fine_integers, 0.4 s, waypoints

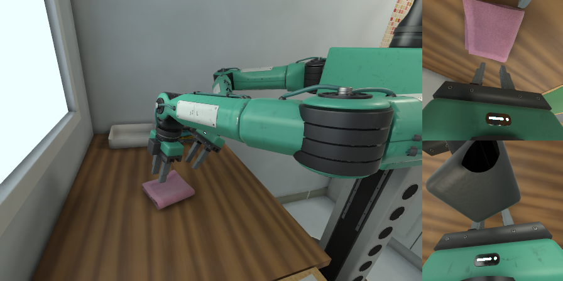R 584 -147 883, 52 14 -84, 37 -93 8, 34. L 694 -93 882, 21 -1 -98, -40 91 -9, 34. Base. Camera 710 420 1227, -28 -87 -41, -96 28 8
58355,-14658,88258,-29250,-5911,-8771,3404,69376,-9290,88216,-6137,28761,-814,3382,0,0,0

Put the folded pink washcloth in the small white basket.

58805,-13895,88218,-29699,-6030,-7594,3104,68929,-3666,90938,-7863,28834,-865,4482,1,0,0
